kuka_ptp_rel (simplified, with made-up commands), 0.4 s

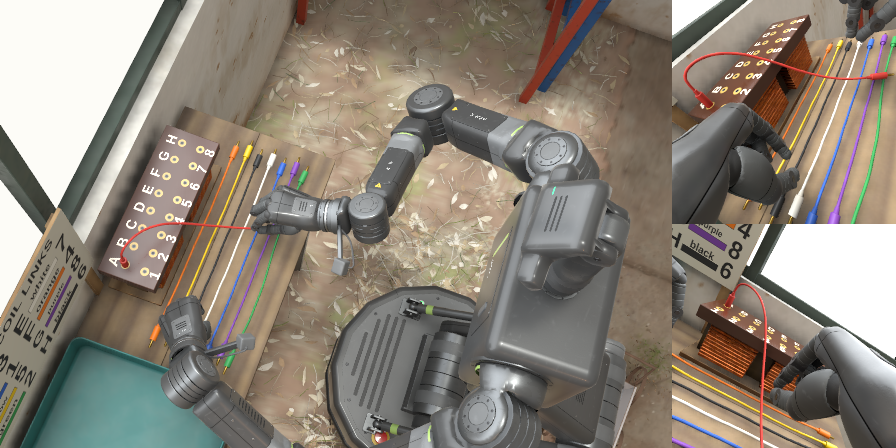R joints 50 28 -69 122 -10 -81 76, 496 -20 142, 52 17 -84, 85 2 53, 0, tips 15 39 124, 16 52 126, 6 44 74, -10 40 66, -21 39 59. L joints 43 31 -24 88 71 -77 -18, 537 167 93, -10 -25 -96, -70 71 -11, 3, tips 15 -34 124, 16 -60 124, 6 -44 74, -10 -40 65, -21 -39 59. Torso joints 258. Base. Camera 341 439 1509, 1 -35 -94, -94 -32 10

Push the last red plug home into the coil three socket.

R: PTP_REL {A1 -7.33, A2 1.84, A3 3.44, A4 3.45, A5 -3.22, A6 -4.58, A7 12.22}
R: SET_thumb({thumb_x 0.4, thumb_y 5.4, thumb_z -2.0})
R: SET_index({index_x 0.7, index_y -5.3, index_z -1.3})
R: SET_middle({middle_x 0.2, middle_y 0.0, middle_z -2.2})
R: SET_ring({ring_x 0.0, ring_y 0.0, ring_z -2.5})
R: SET_little({little_x 0.6, little_y -0.1, little_z -1.7})
L: PTP_REL {A1 4.17, A2 -9.99, A3 -7.20, A4 -2.43, A5 -5.51, A6 -1.13, A7 8.54}
L: GRIP(5.2)
L: SET_thumb({thumb_x 0.0, thumb_y 4.9, thumb_z 1.5})
L: SET_index({index_x 0.1, index_y -4.6, index_z 1.7})
L: SET_middle({middle_x -0.4, middle_y 0.0, middle_z 2.1})
L: SET_ring({ring_x -0.2, ring_y 0.5, ring_z 1.9})
L: SET_little({little_x 0.4, little_y 0.0, little_z 1.4})
